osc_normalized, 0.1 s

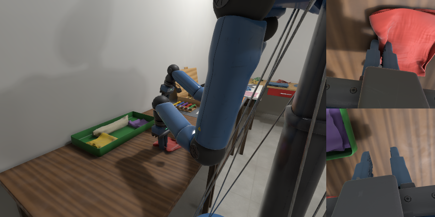R 576 -296 132, 28 0 -96, 0 -100 0, 31. L 378 3 16, -2 -12 -99, -17 -98 12, 9. Base. Camera -2 626 456, 50 -80 -32, -84 -54 4

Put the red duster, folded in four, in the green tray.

[0.000, 0.000, 0.000, 0.000, 0.000, 0.000, 0.33, 0.002, -0.010, 0.024, 0.006, -0.014, 0.007, 0.91, 0.000, 0.000, 0.000]
